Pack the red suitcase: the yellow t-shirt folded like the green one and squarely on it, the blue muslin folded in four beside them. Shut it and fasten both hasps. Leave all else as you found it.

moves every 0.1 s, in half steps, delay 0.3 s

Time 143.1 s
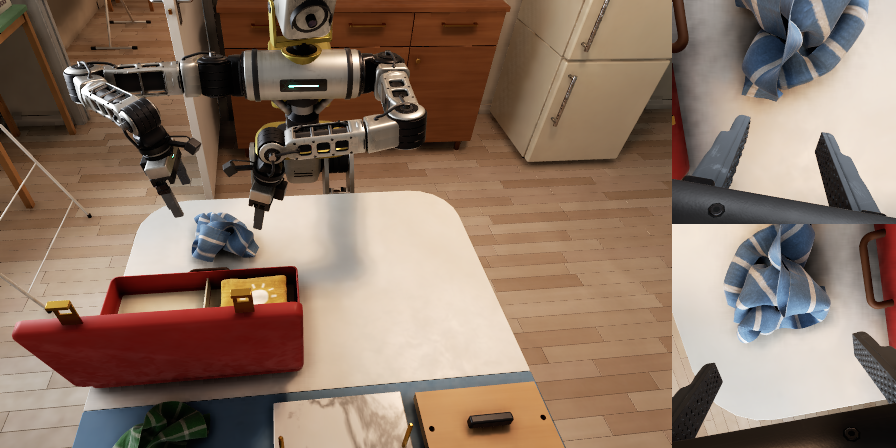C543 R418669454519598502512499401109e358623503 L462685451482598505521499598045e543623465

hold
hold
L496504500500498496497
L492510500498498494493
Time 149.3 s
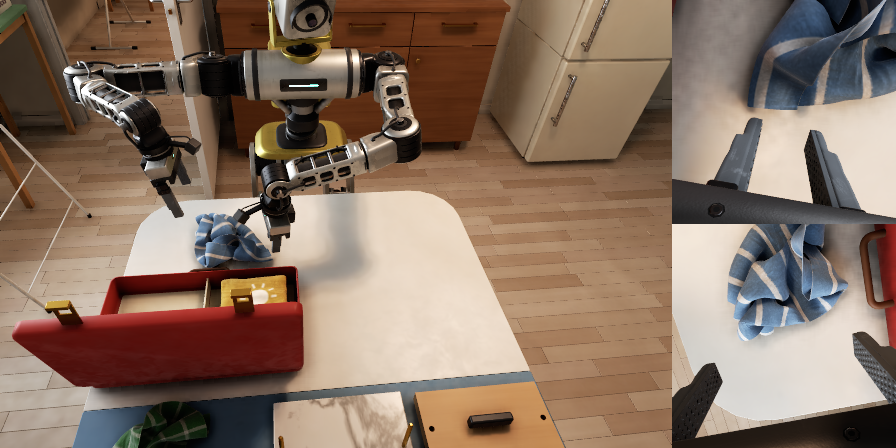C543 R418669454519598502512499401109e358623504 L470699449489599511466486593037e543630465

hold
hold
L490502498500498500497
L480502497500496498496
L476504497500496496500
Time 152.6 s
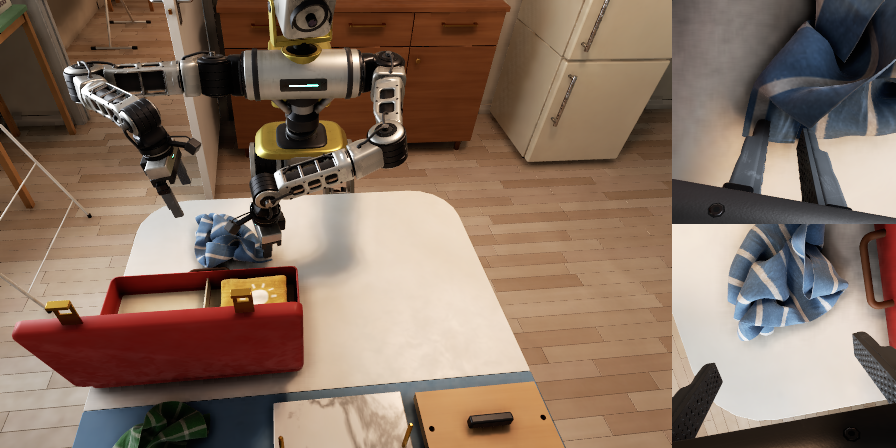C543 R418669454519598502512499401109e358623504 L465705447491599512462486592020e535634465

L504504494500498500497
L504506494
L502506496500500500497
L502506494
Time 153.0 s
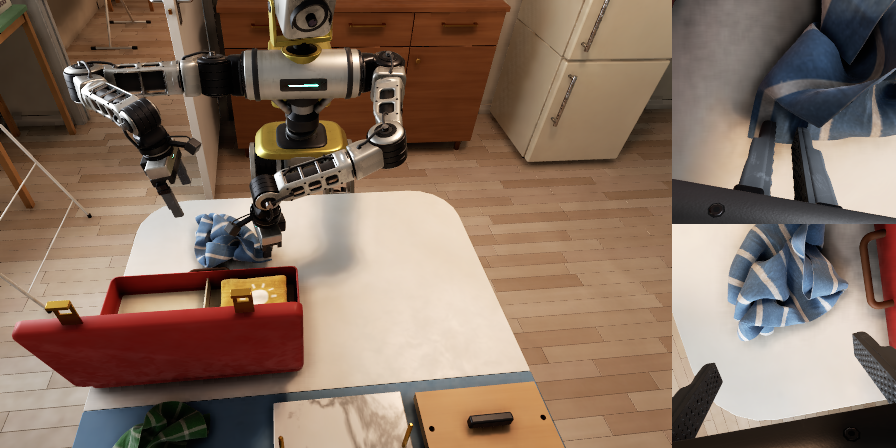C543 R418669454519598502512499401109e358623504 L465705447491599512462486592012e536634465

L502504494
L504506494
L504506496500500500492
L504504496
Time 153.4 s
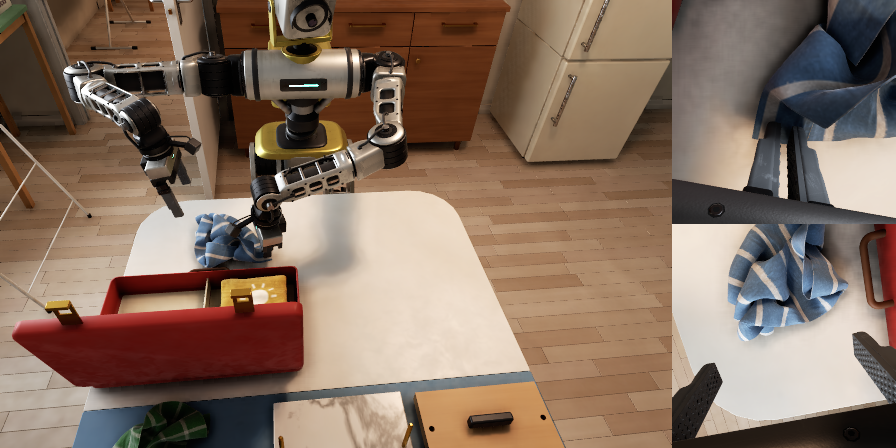C543 R418669454519598502512499401109e358623504 L465705446491599512462486591008e536634465

hold
hold
L500504498
hold
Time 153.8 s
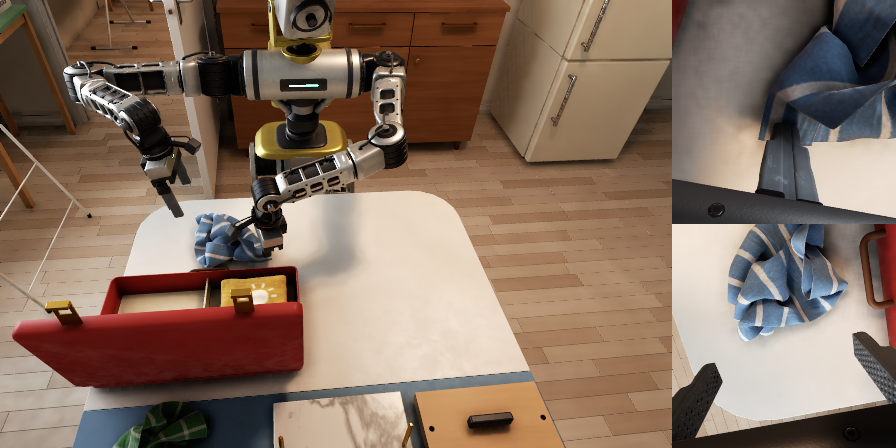C543 R418669454519598502512499401109e358623504 L466705445491599512462486591000e536635465

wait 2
L500498500
L500494500498500498514
L500490502494500494500
L500492506488500490524
L498496510484500487500
L498500510484500489500
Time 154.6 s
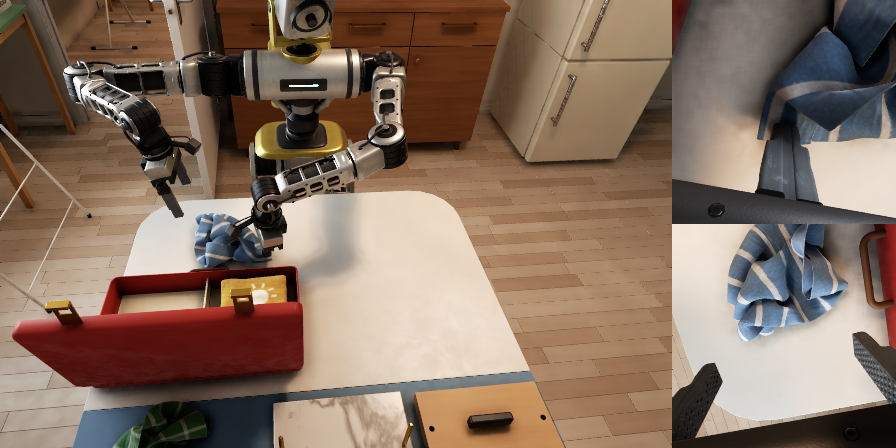C543 R418669454519598502512499401109e358623503 L466704445492599511462487592013e535633465

L498506506490500494500
L500512502
L500510500
hold
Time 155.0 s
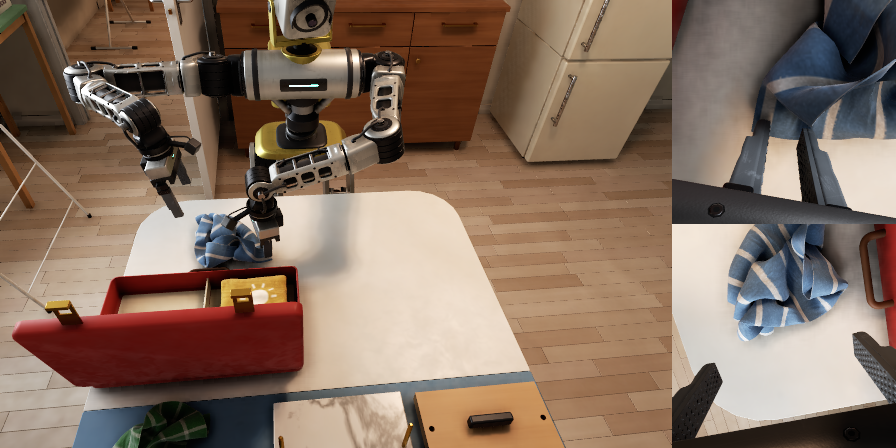C543 R418669454519598502512499401109e358623503 L465704447500600500461500592024e532630465

hold
hold
hold
L500502500
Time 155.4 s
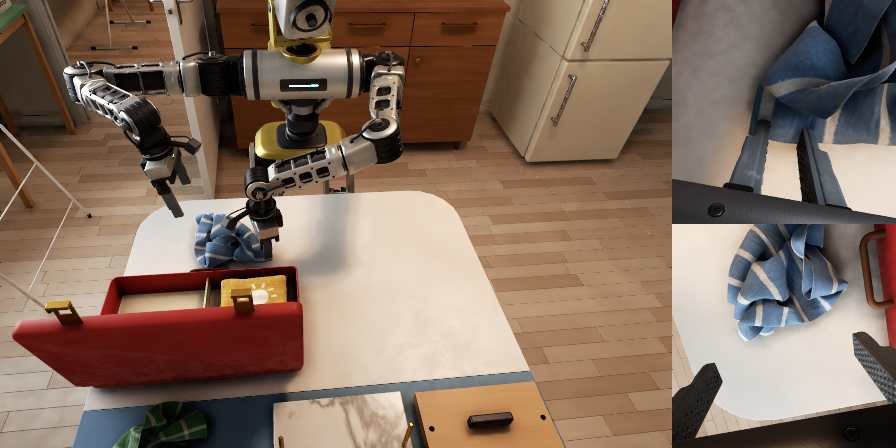C543 R418669454519598502512499401109e358623503 L465706447500600500461500592024e532631465

L500506500
L500508500
L500508500
hold
hold
L500506500
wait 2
L500506500500500500496
L502506498
L502506496500500500495
L502506494
L502506494500500500495
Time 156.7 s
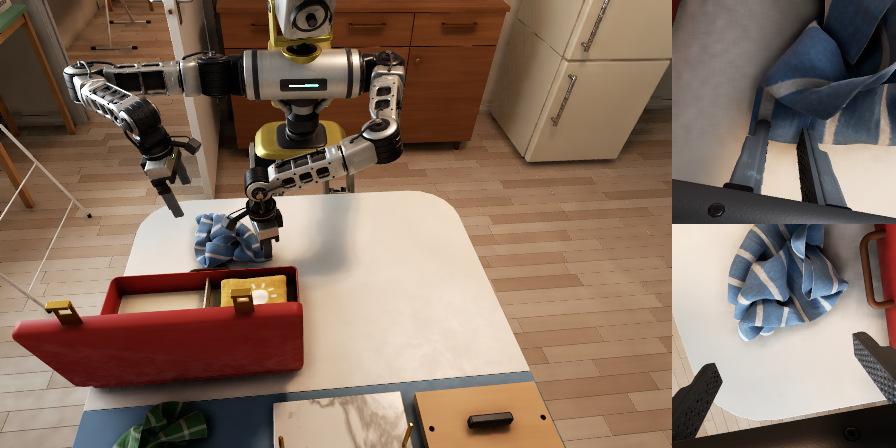C543 R418669454519598502512499401109e358623504 L465706447500600500461500592020e532631465

L504506494
L504504494500500500497
L504506494
L504506494500500500497
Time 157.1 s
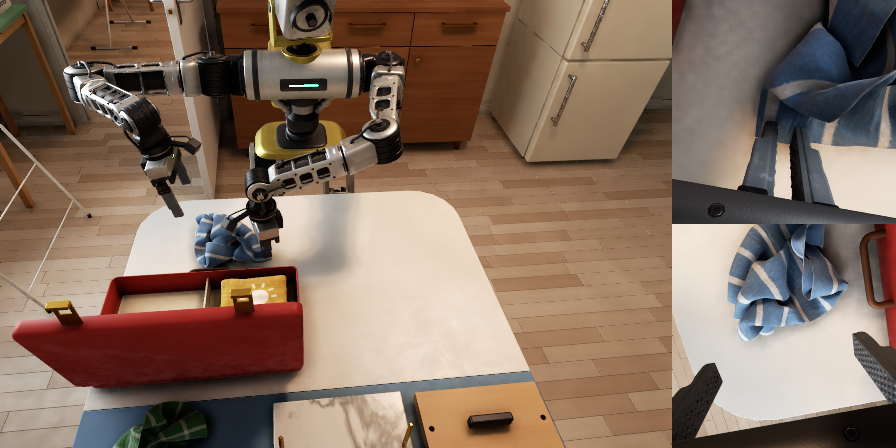C543 R418669454519598502512499401109e358623504 L466706446500600500462500592012e533632465

L504504494
L504506496500498498495
L502506496
L502506498500500500500
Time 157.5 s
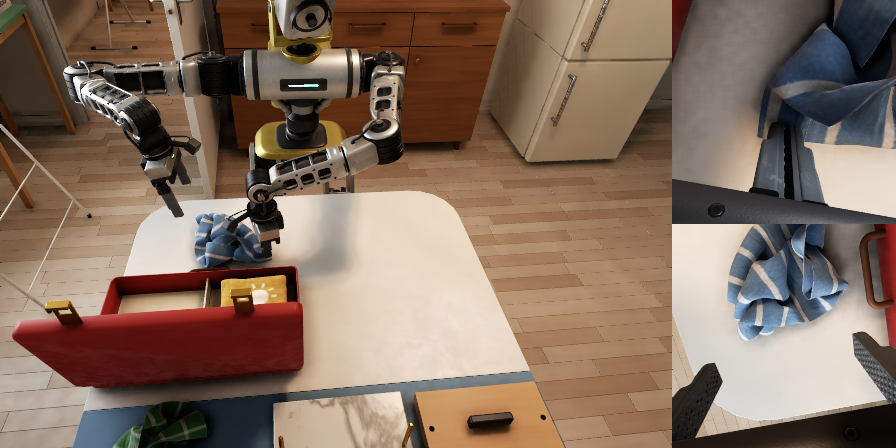C543 R418669454519598502512499401109e358623504 L466706445500600500462500592003e533632465

hold
hold
hold
hold
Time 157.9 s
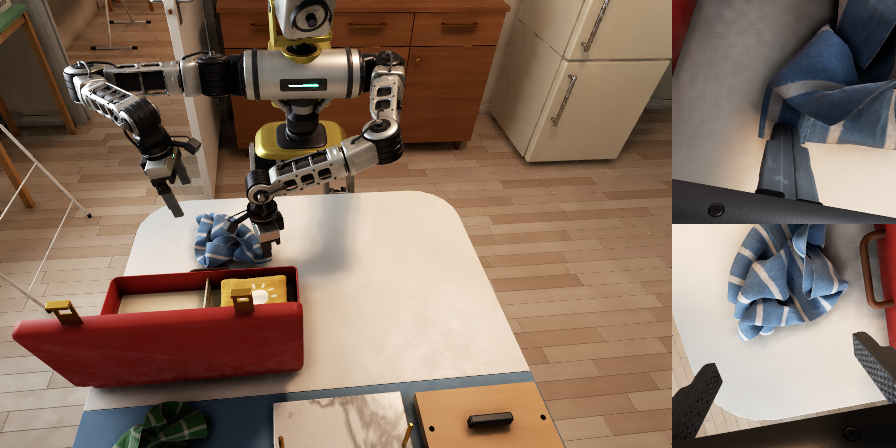C543 R418669454519598502512499401109e358623504 L466706445500600500461500592000e533632465

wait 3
L506480498500500498510
L510458498500502500522
L504446500500512504500
L498448502498522508511
L494456504498526508500
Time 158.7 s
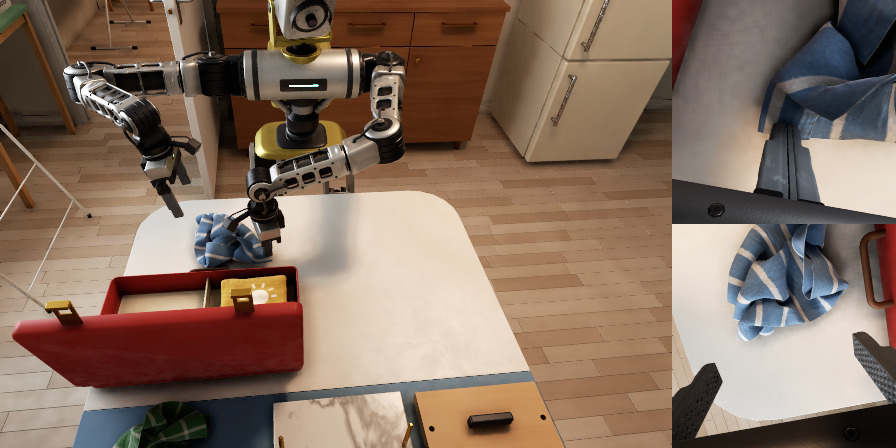C543 R418669454519598502512499401109e358623503 L467701445500600500462500592022e535629465

L490462504498526508509
L486474504498524508500
L486486504500520508500
L490496504
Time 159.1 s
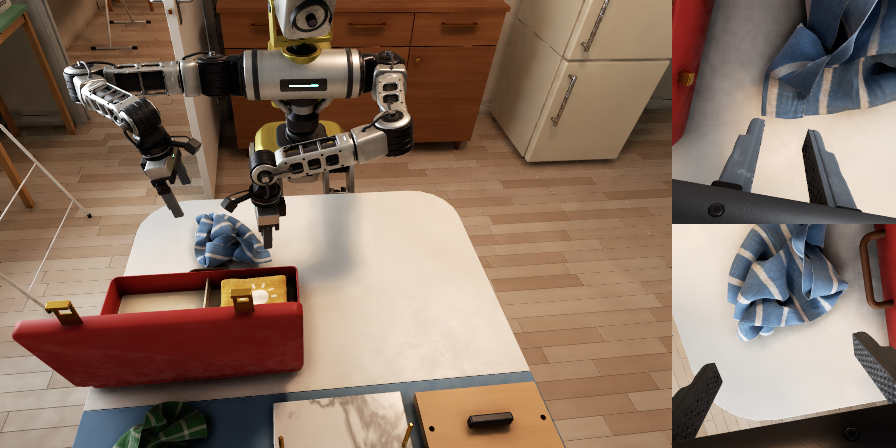C543 R418669454519598502512499401109e358623504 L466690445493600499481500598042e538625464

hold
hold
L500500500498500500500
hold
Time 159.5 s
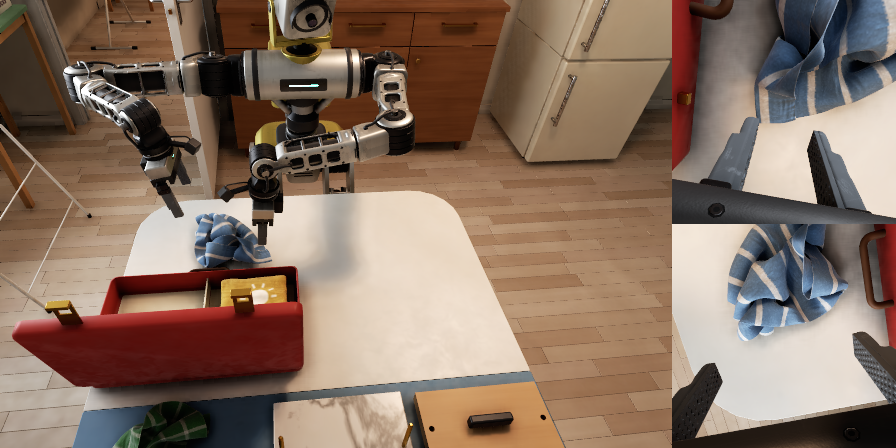C543 R418669454519598502512499401109e358623504 L464689446490600499488499599042e538625464

L500500498500500500500
hold
hold
L482500501e484492501
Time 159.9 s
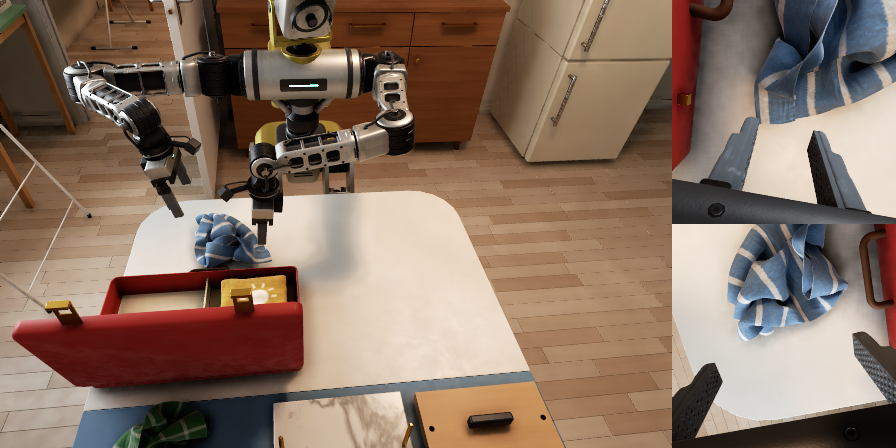C543 R418669454519598502512499401109e358623504 L464689446490600499488500599042e538625464

L464500501
L458498499
L462502499
R500500500 L472512499
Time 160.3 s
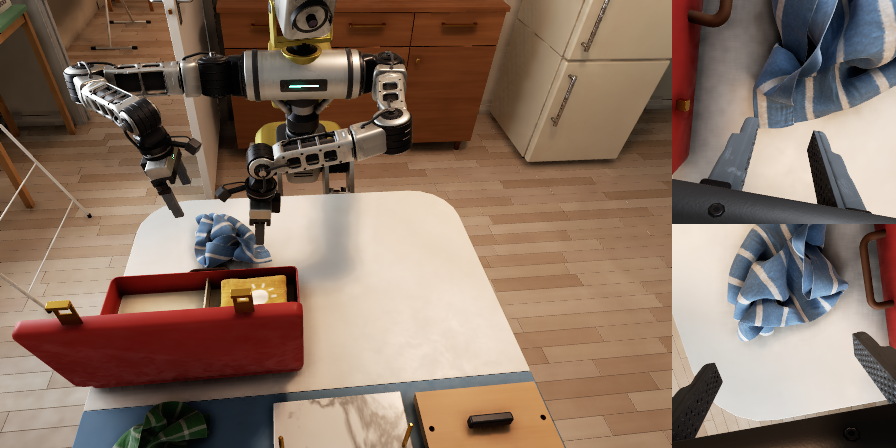C543 R418669454519598502512499401109e358624503 L460689446490600499488500599042e534624465

L484524499
L492534500
L496540500
L498526498
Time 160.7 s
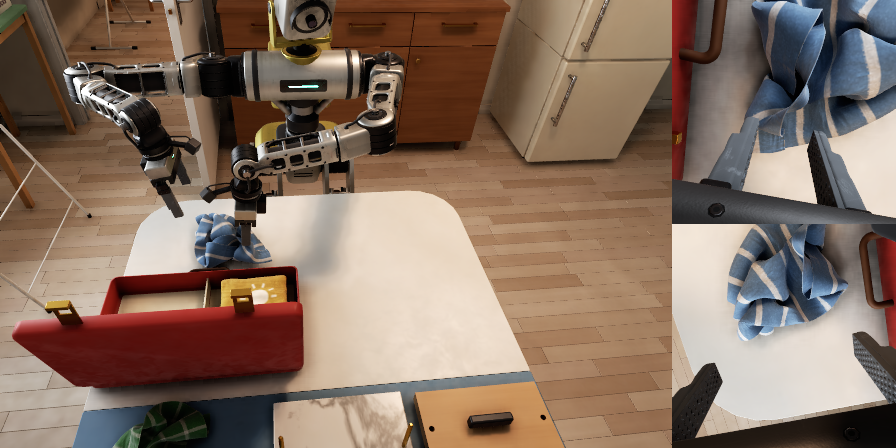C543 R418669454519598502512499401109e358624503 L454692446490600499488500599042e528627465

hold
L500500500
hold
hold
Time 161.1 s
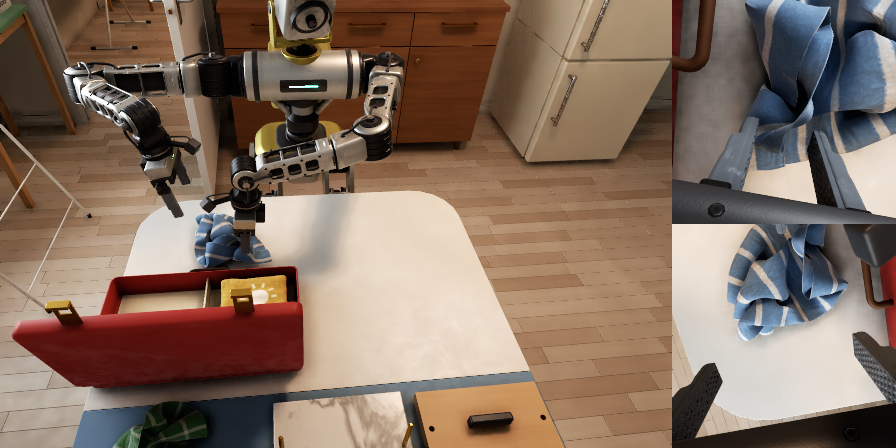C543 R418669454519598502512499401109e358624503 L453697445490600499488500599042e527630465

L500500500500500502478
L500500500500500502460
L500500500500500502460
hold
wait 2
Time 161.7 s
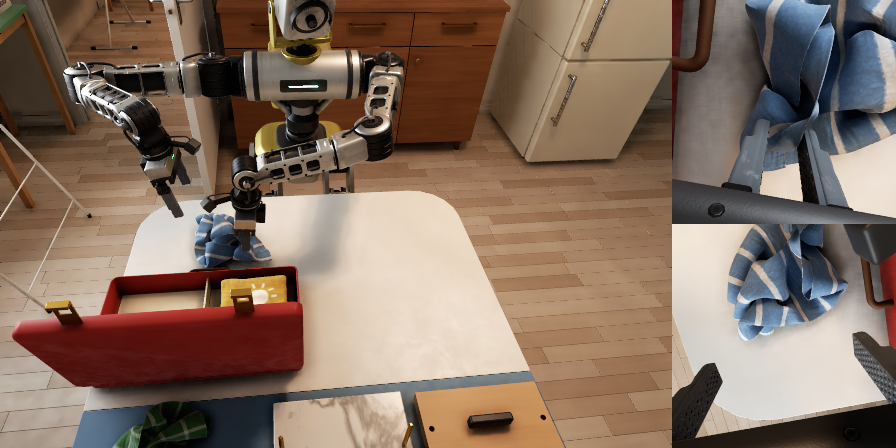C543 R418669454519598502512499401109e358624503 L453697445489599499488500599002e528630465

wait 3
R492496500500500496495 L502480500496500500500
R486494498502500492490 L504460502494500500500
R486494498502500492500 L506448502492500500500
R492494500500500492500 L508446502492500500500e512460498
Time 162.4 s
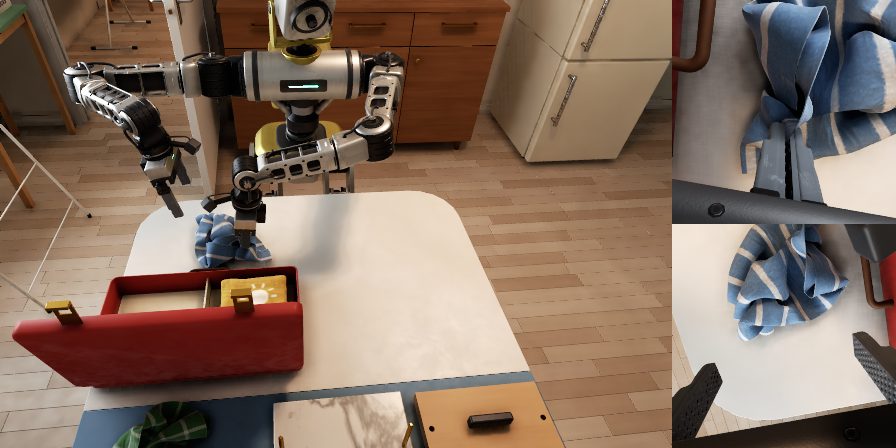C543 R417668454521598502512500401099e357624504 L454694445489599497488502599002e528629465

R498494500500500490500 L510444502492500500500e516454501
R504496500500500488495 L512440502490498502500
R508496498498502488500 L514438502490498502500
R510494498498502488500 L516434503490498500500
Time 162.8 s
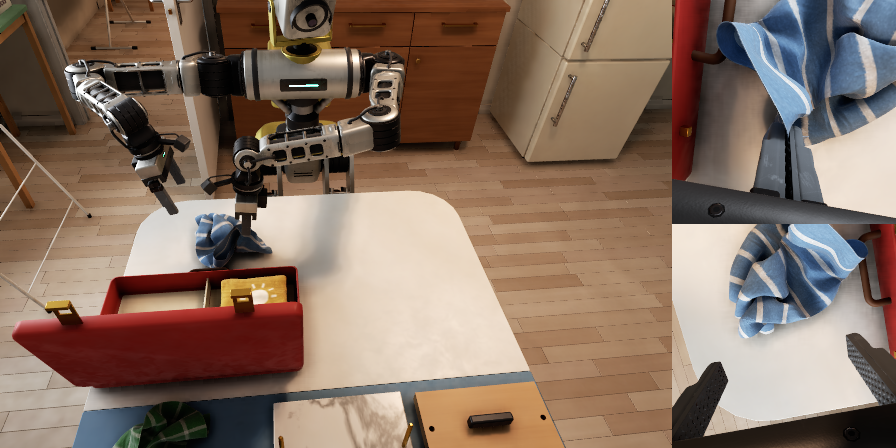C543 R416667453527596503512499401099e356624508 L455684446489599492488507599002e531620465

R514496498498502486500 L520432503488498502500
R518496499498502486495 L522430501486498504500
R522496499498500486500 L528430503486498504500
R522496499498500486500 L532428503486498504500
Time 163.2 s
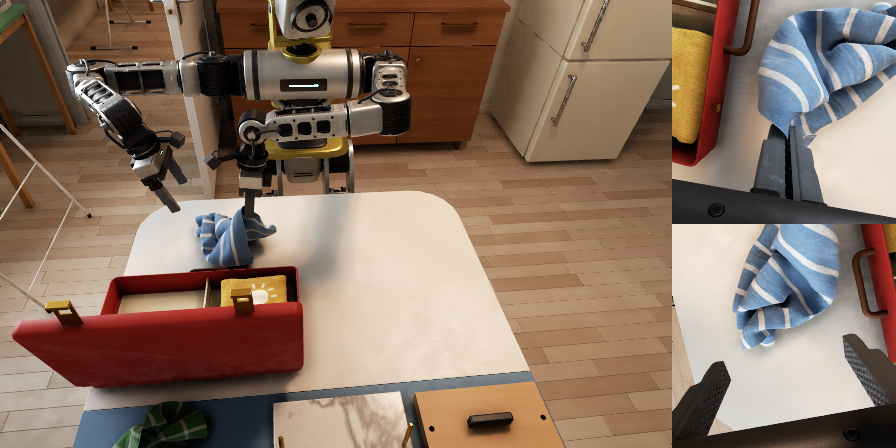C543 R418666453536593501510498401094e356625510 L459669447488598483486515598002e537612466

R524498497501502484500 L536426503484496503500e543452517
R526498497499502484495 L542426503484496503500e545450522
R526498497499502484500 L544426503484496503500
R526496497498502486500 L546428504484496503500
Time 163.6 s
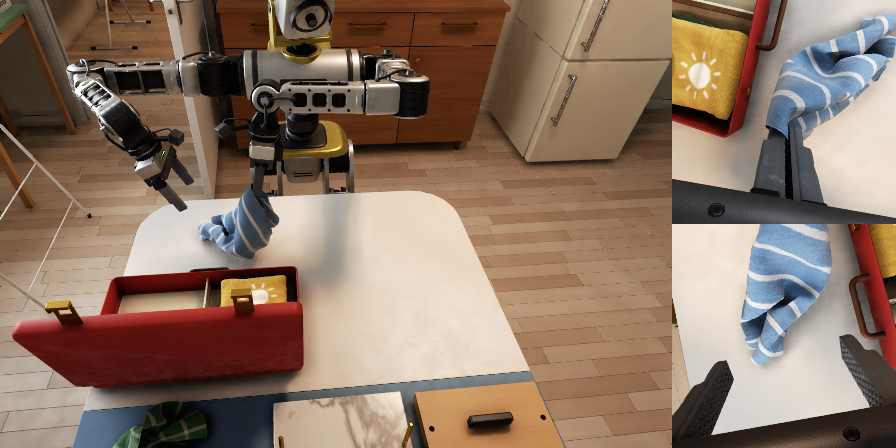C543 R423665453546589501509496401089e356625510 L466653447485595471484526595002e546602469

R530498497498502486500 L548432504482496503500
R532498499498500486495 L550432504482498503500
R534498499500500486500 L552434504484498503500
R536498497500502486500 L552438504488496504500
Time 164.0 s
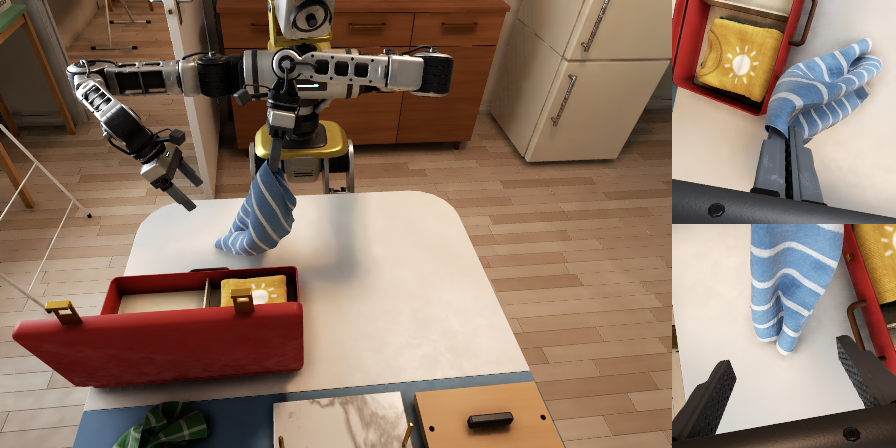C543 R430665452557582499507494400079e356625510 L477636448483589457480539590002e557594474

R538498497500502486500 L552442502488496504500
R538498497498502488496 L552444502486496504500e551482536
R538498497498502488500 L554446500488496504500
R540498497500502488500 L554448500488496504500
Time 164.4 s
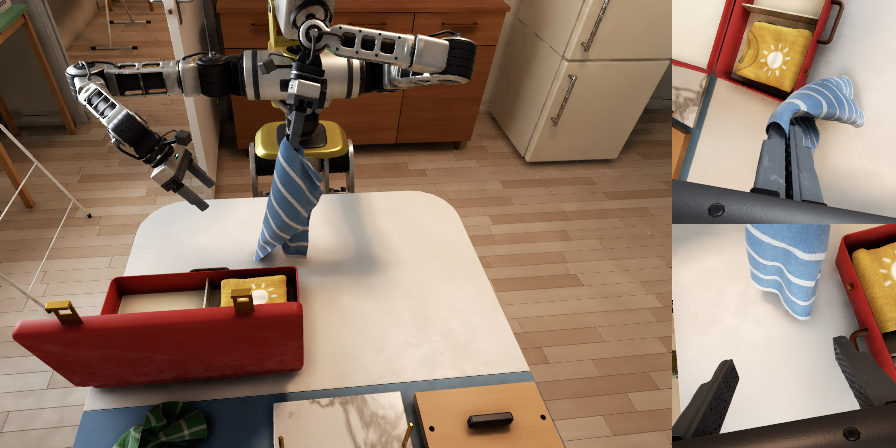C543 R437664452564577498506493400079e356625508 L487624449482584449477547585002e568590480

R542498497500502488500 L554452498488496504500
R540498497498502488497 L554454498488496504500
R538500497498502490500 L554458498490496504500
R538500497500502490500 L552462498490496504500
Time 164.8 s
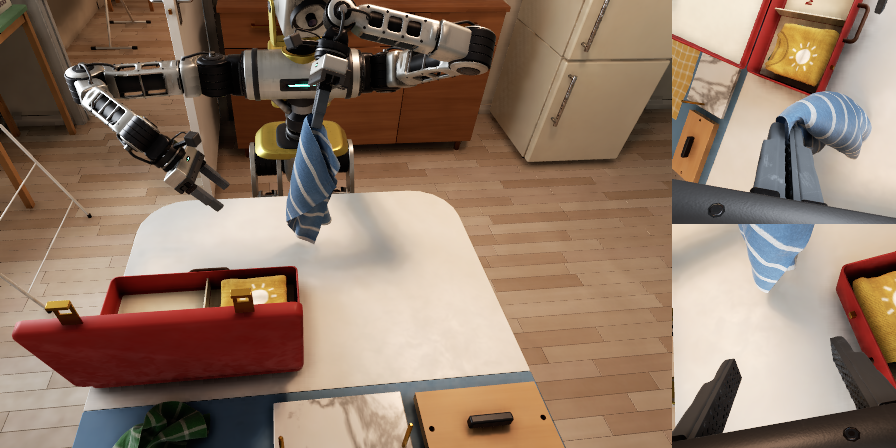C543 R447664451572570497503492400072e357625505 L501611449481577440472555579002e579588488

R538500497500500490500 L550466498490496504500
R536498499500500490497 L546468498492496502500
R532498499500502492500 L544472498492498502500
R528500497500502494500e507492482 L538476497492498502500e517508517
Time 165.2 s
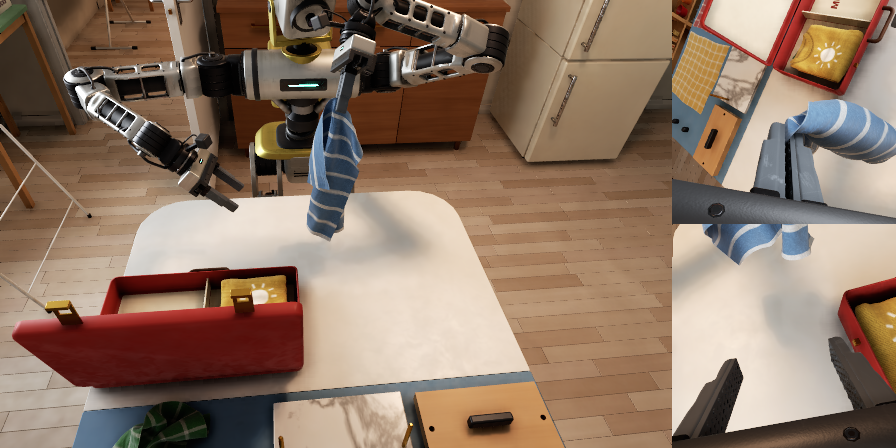C543 R454664450576565496502492400072e359625500 L511604449480572434469559574002e588590495

R518500499498500496500 L524486499e515502519
hold
hold
hold
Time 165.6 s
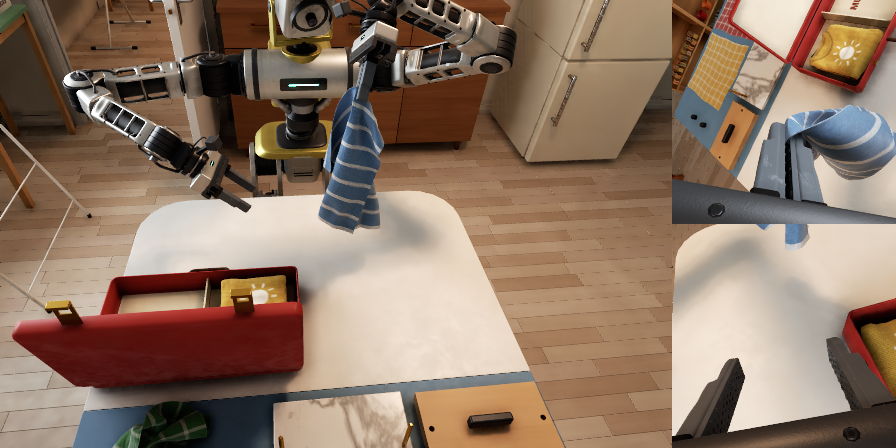C543 R460664450579561496501491400069e360625497 L518599448480569430467562571002e593592500

hold
hold
hold
hold
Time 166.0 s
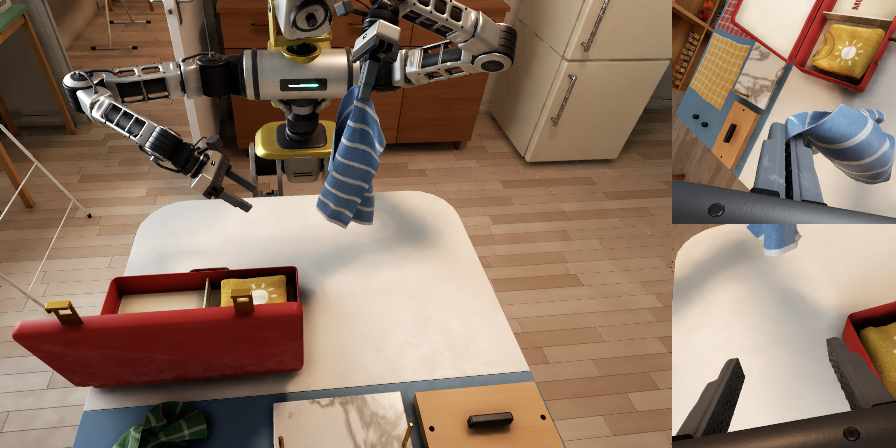C543 R460664450579561495501491400069e360625497 L518599448480569430467562571002e593592500

hold
hold
hold
hold
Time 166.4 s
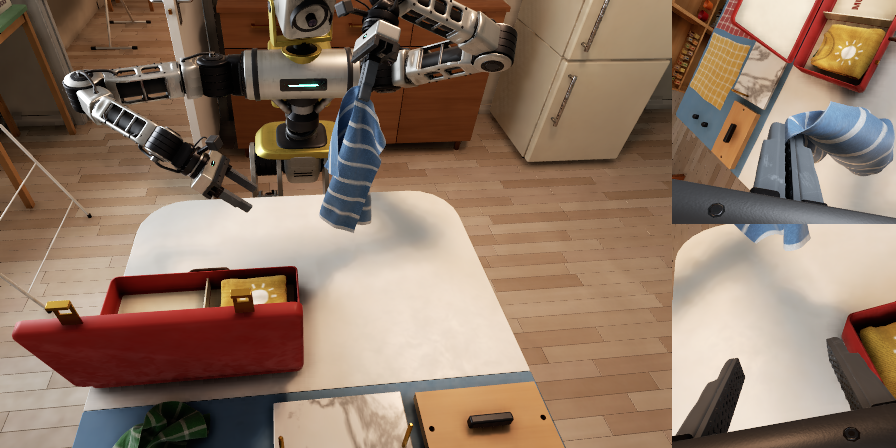C543 R460664450579561495501491400069e360625497 L518599448480569430467562571002e593592500

hold
hold
hold
hold
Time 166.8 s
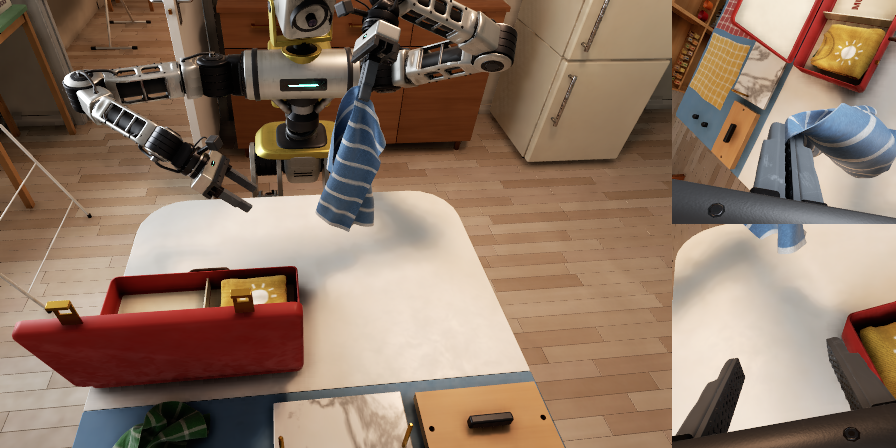C543 R460664450579561495501491400069e360625497 L518599448480569430467562571002e593592500

hold
hold
hold
hold
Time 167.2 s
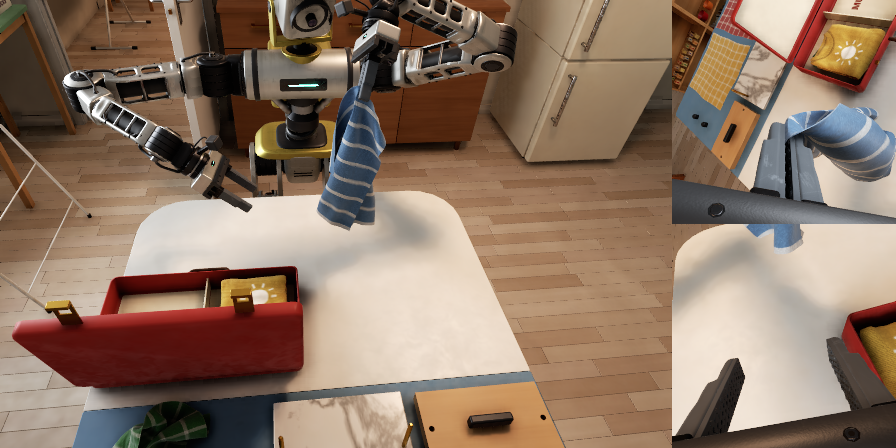C543 R460664450579561495501491400069e360625497 L518599448480569430467562571002e593592500

hold
hold
hold
hold
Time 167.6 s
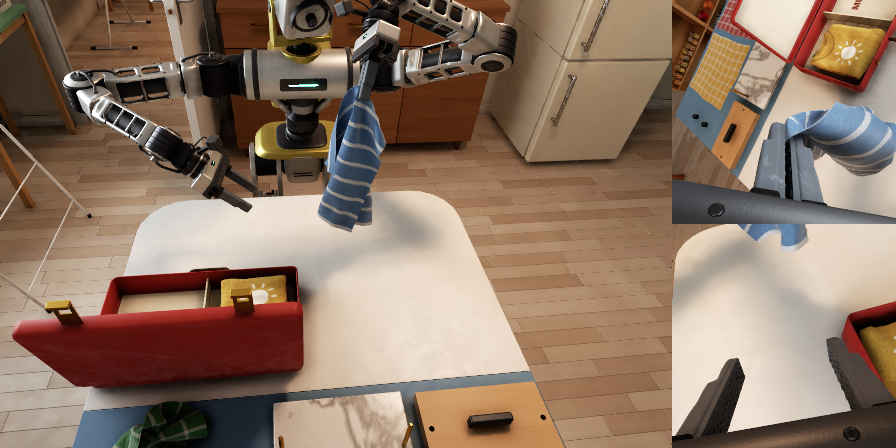C543 R460664450579561495501491400069e360625497 L518599448480569430467562571002e593592500

hold
hold
hold
hold
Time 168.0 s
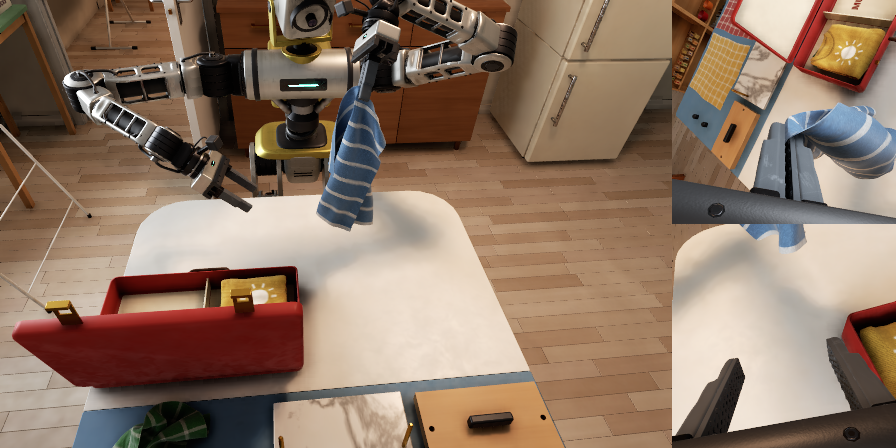C543 R460664450579561495501491400069e360625497 L518599448480569430467562571002e593592500

hold
hold
hold
hold
hold
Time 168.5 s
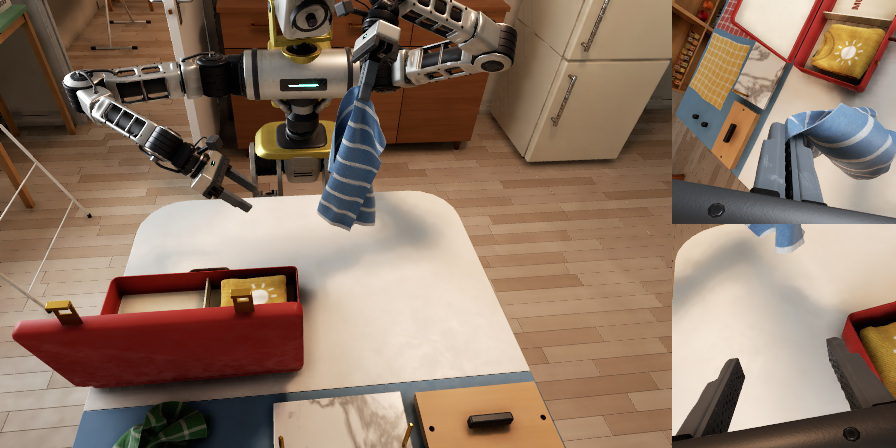C543 R460664450579561495501491400069e360625497 L518599448480569430467562571002e593592500

hold
hold
hold
R502496500502500498500 L500500500500508500500
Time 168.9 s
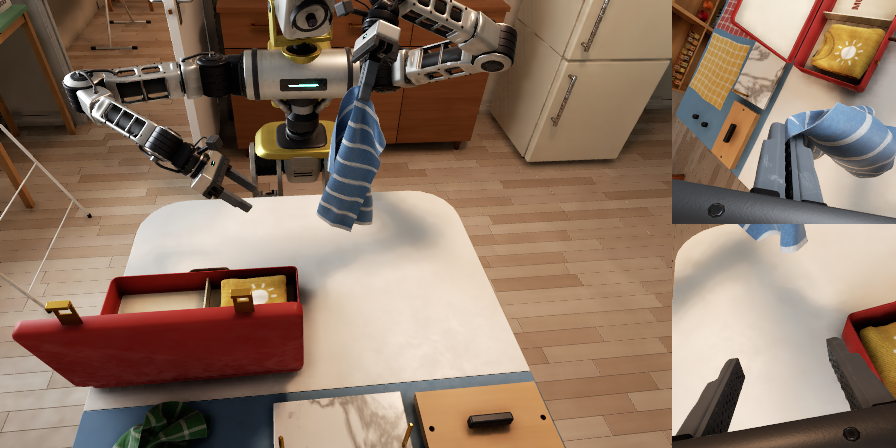C543 R460664450579561495501491400069e360625497 L518599448480569430467562571002e593592500

R506492500502498494500 L500500500500516500500
R508490502502498492500 L502500498500520502500
R508488502502498492497 L500500498500522502500
R508486502500498492500 L500502500500524500500
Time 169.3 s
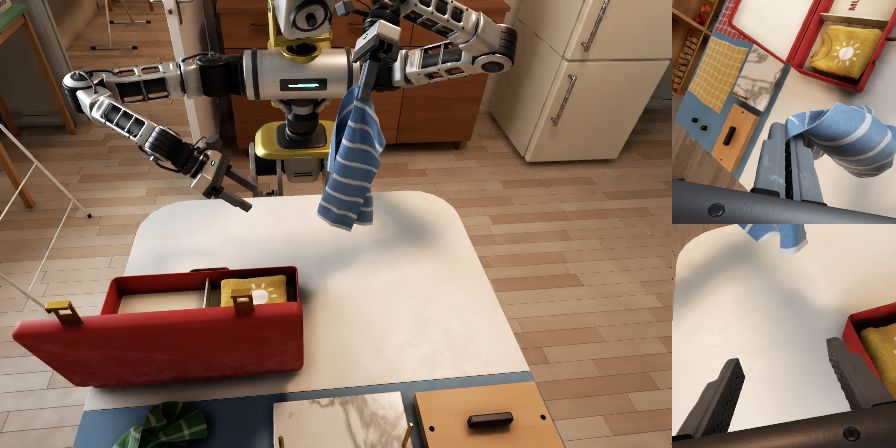C543 R461663450580559496501492400069e360625497 L518599448477569432471562573002e594593500

R510486502500498492500 L500502500500524500500
R510486502502498492500 L502502500500526500500
R510486502502498492497 L502502500500528500500
R510484504502498490500 L500502500500530500500
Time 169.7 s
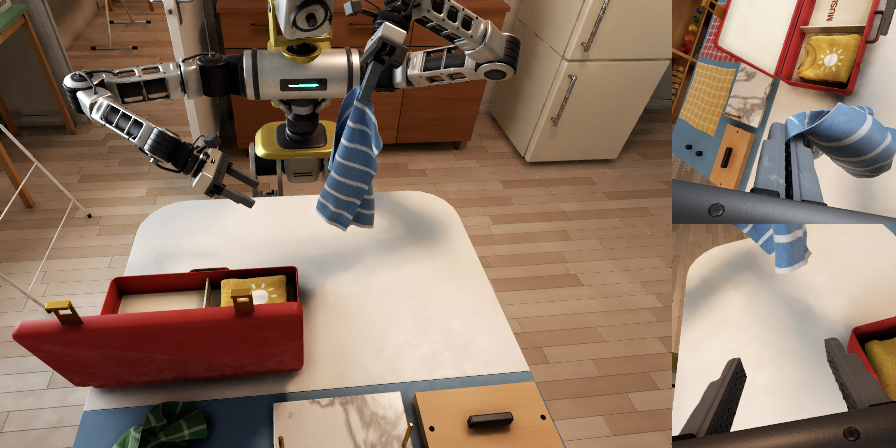C543 R463660451584554498502493400066e360625496 L518599448465569437484562577002e597598501

R510484504502498490500 L500502500500532500500
R510484502502496490500 L500502500500532500500
R512482502502496488496 L502502500500532500500e506516500
R512482502504498488500 L500502500500534500500
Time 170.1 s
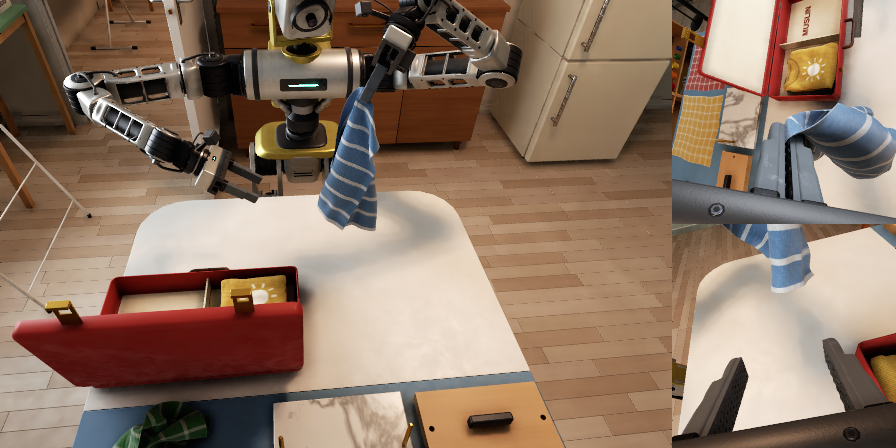C543 R465657451587549500503494400063e360626496 L519599448451569447502562578002e599603501

R512482502502498490500 L500502500500534500500
R512482502502496490500 L500502500500534500500
R512482504502496488497 L502502500500534500500
R512484504502498488500 L502502500500534500500
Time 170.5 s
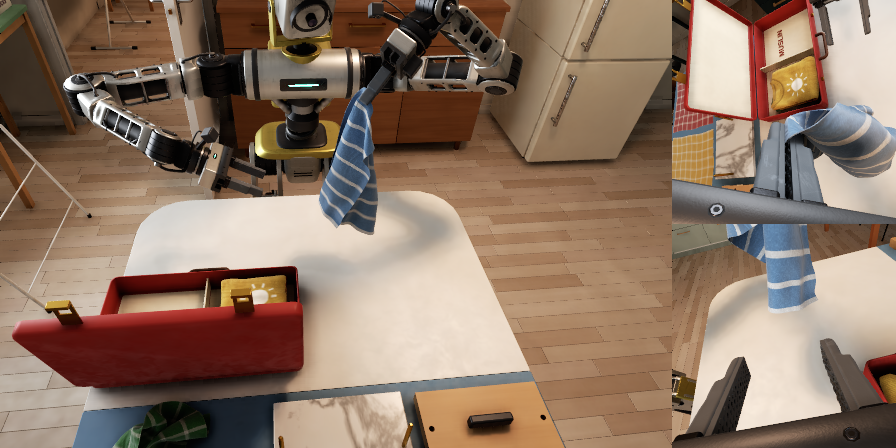C543 R467653452591541503505496400059e361626495 L519600448440569461522562576002e600607500

R512482502502498488500 L500502500500532500500
R510482504502496490500 L500502500500532500500
R510484504502496490497 L500502500500532500500
R510484502502498490500 L500502500500530500500e487500484
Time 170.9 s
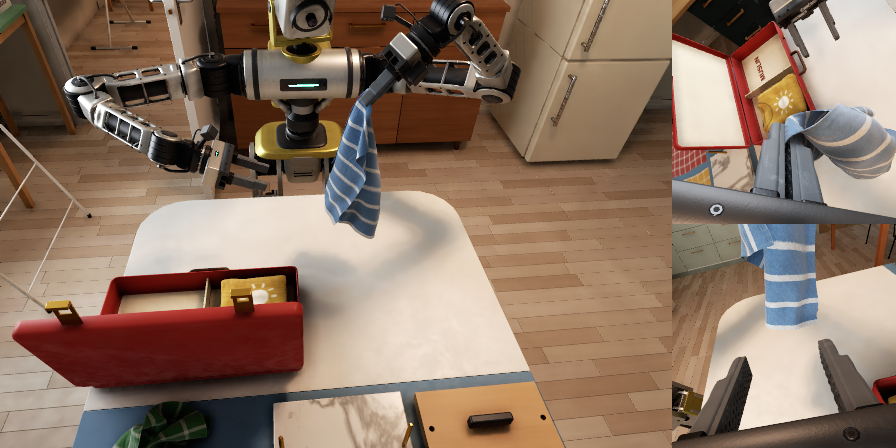C543 R470649452594533506507498400056e361627494 L519600448431569477540562568002e598610496

R510484502502498490500 L500502500500528500500
R510486502502498490500 L502500500500528500500
R508488502502498492497 L500502500500526500500
R508488502502498492500 L500502500500524500500
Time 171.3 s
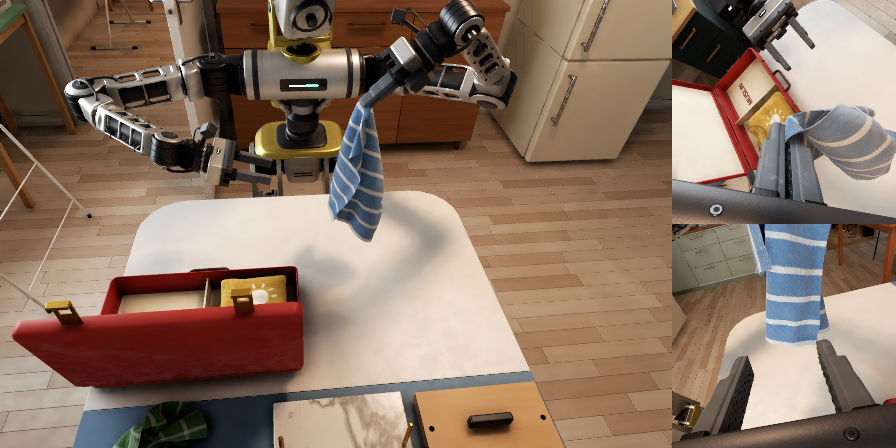C543 R472645453596526509509499400053e362628492 L519601448428569493554562557002e595611492

R508488502502498492500 L500502500500522500500
R508488502502498494500e502510496 L500502500500520500500
R506490502502498494500e502510496 L502502500500518500500
Re502508498 L500500500500512500500
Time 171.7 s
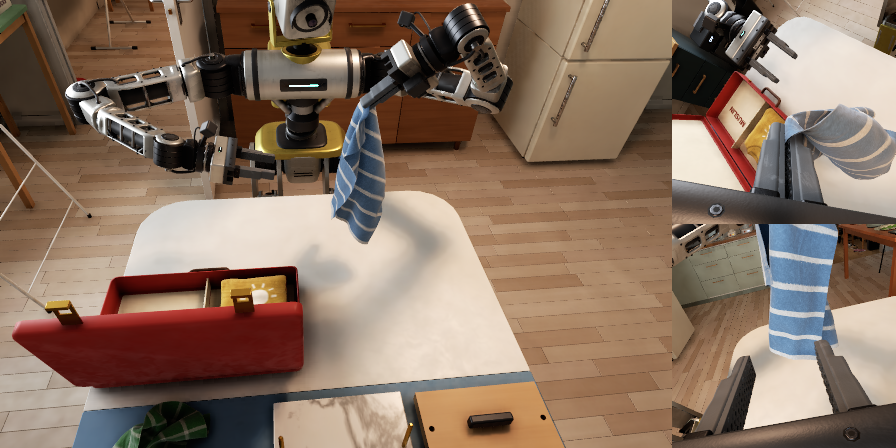C543 R474643454597520511511500401050e363629491 L519601448428569507564562546002e591611487

R500498500
hold
hold
hold
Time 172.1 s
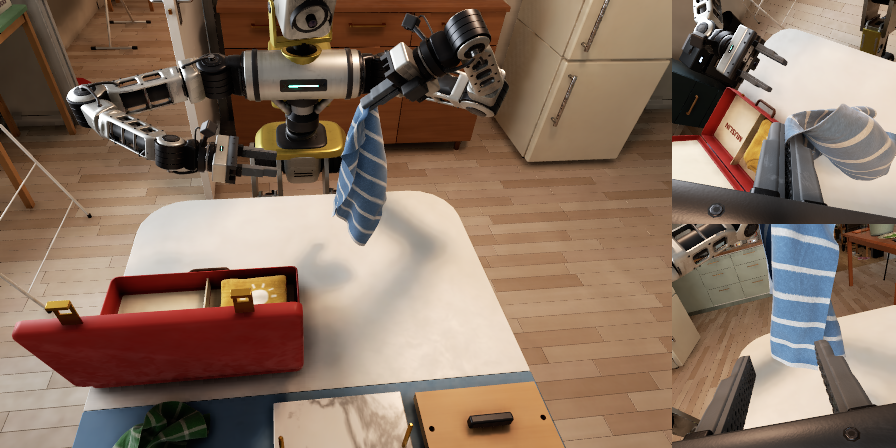C543 R475641454598517512512501401050e363631491 L519601448429569514568562540002e588611485

hold
hold
hold
hold
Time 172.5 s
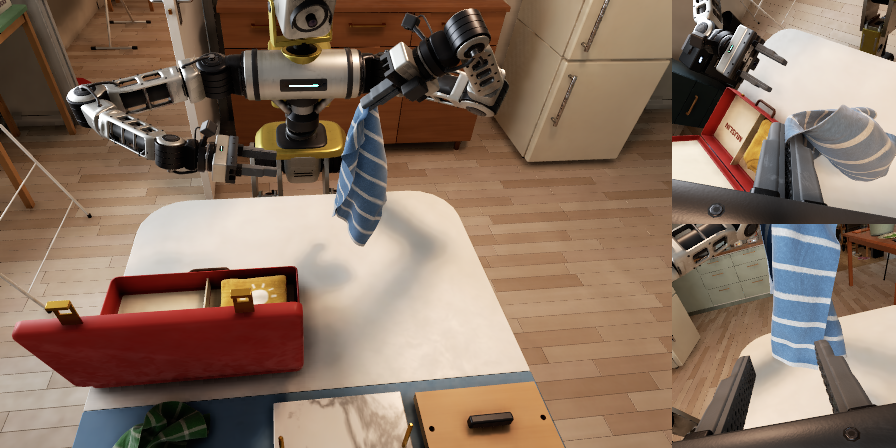C543 R475641454598517512512501401050e363631491 L519601448429569514568562540002e589611485

hold
hold
hold
R510482504500500502497
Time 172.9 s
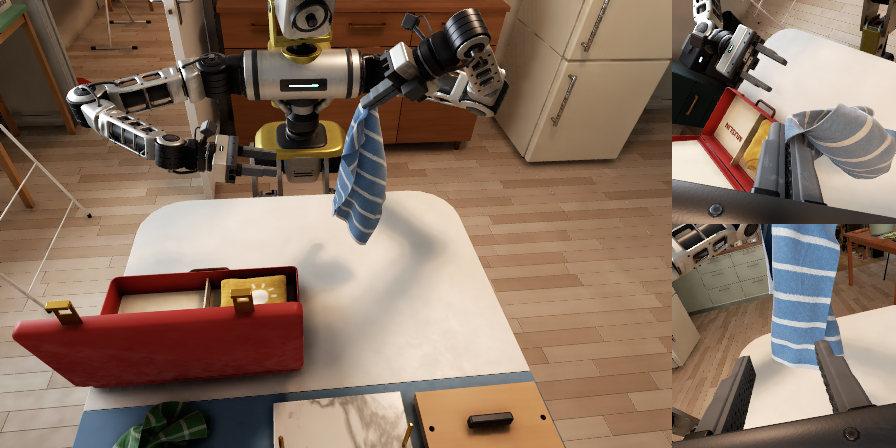C543 R475641454598517512512501401050e363631491 L519601448429569514568562540002e589611485

R518464509498500504493e504496490
R526456513498500504500e509500484
R530452515500500506495e515498476
R536450515500500506500e519484469
R542452513500500506496e523474463
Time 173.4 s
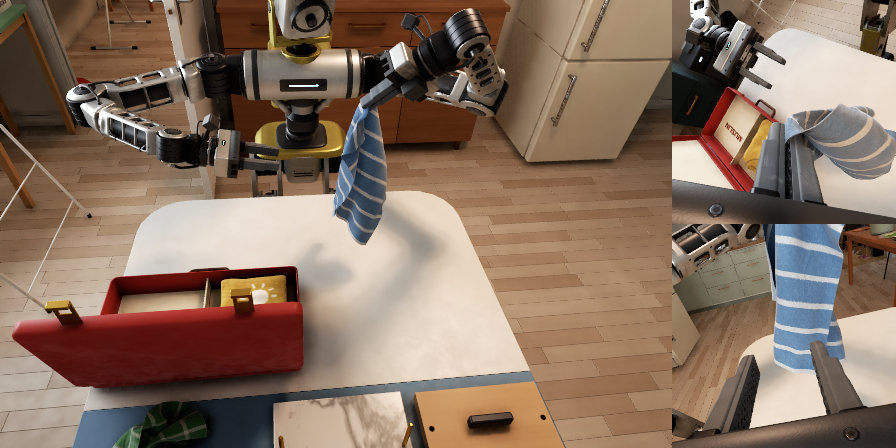C543 R477636455597519512512500401043e364630488 L520601448429569514568562540002e588611485

R546456512498500506500e527468461 Le500502500
R548460512498500506497
R550468512
R550474510
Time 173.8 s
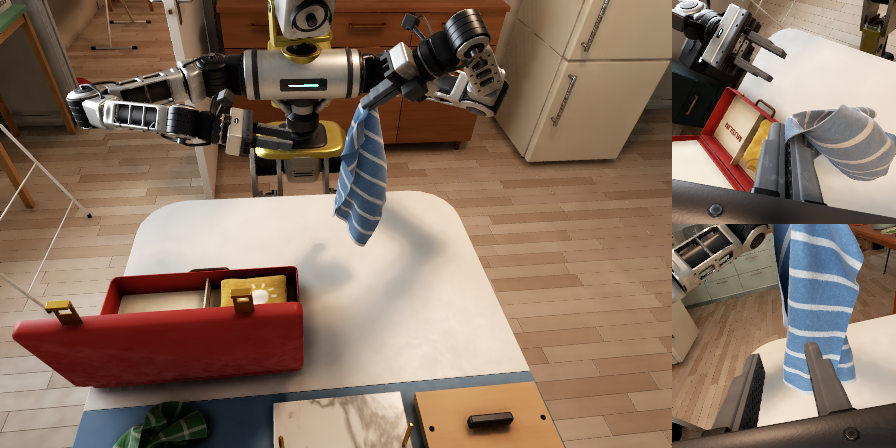C543 R486626458596524512512500401034e369625481 L520601448429569514568562540002e589611485

R546480508
R540484505
R524492503
R508498500
